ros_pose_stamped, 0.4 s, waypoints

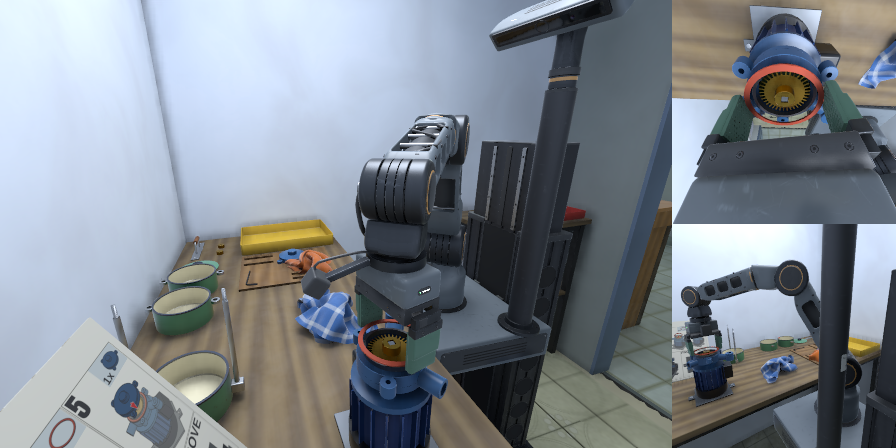R 369 375 191, 0 0 -100, 28 -96 0, 88. Base. Camera 510 679 445, -21 -93 -30, -97 23 -2
pose: {position: {x: 0.3686, y: 0.3753, z: 0.1912}, orientation: {x: -0.990, y: -0.141, z: 0.001, w: 0.000}}
gripper: {position: 0.0883}
base: {forward: 0.0000, left: 0.0000, turn_left: 0.000}

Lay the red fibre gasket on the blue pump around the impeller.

pose: {position: {x: 0.3699, y: 0.3749, z: 0.1868}, orientation: {x: -0.990, y: -0.139, z: 0.002, w: -0.001}}
gripper: {position: 0.0855}
